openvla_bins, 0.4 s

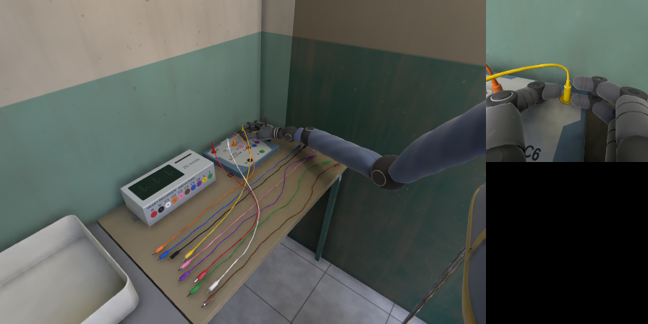R -2 -165 1420, -87 -12 47, 46 -54 71, 15, tips 0 -20 158, 15 18 160, -15 18 159. Base. Camera 778, -2 -80 -60

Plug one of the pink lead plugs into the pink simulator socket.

143 123 115 131 130 126 34 128 127 128 128 129 128 128 131 129 128 128 128
